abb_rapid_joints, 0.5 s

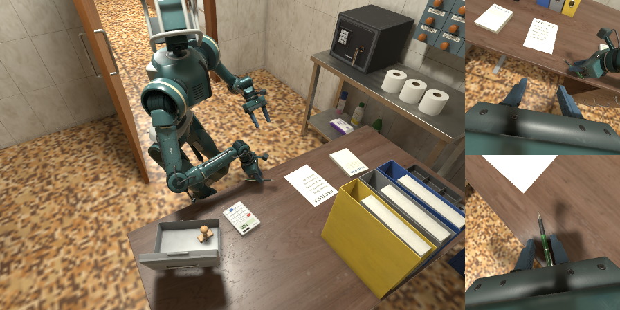R joints 17 35 -41 113 24 -79 -147, 440 -162 756, 42 11 -90, 24 -97 0, 32. L joints 23 28 -41 135 -152 87 22, 401 53 909, 53 -41 -74, -62 -79 0, 60. Torso joints 375. Camera 578 -1020 1778, -21 67 -71, 96 28 -3
T_ROB_R: MoveAbsJ [17.0,34.6,-40.9,113.2,24.1,-79.1,-147.0], vmax, fine, tool0;
T_ROB_R: g_MoveTo 31.9;
T_ROB_L: MoveAbsJ [23.3,28.1,-41.0,134.9,-152.5,86.9,22.2], vmax, fine, tool0;
T_ROB_L: g_MoveTo 60.4;
Set_torso [375.3];

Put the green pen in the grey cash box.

T_ROB_R: MoveAbsJ [17.0,34.1,-41.5,111.0,23.5,-77.1,-147.4], vmax, fine, tool0;
